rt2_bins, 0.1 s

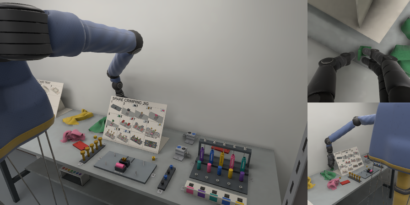R 873 2 859, 7 -16 -99, -39 91 -17, 18, tips 0 -21 176, 15 19 178, -15 20 178. Base. Camera -276 -783 1543, 83 40 -38, 42 -91 -3

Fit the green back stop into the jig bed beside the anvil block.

0 128 128 128 128 128 128 225 128 128 128 128 128 128 128 128 128 128 128 128
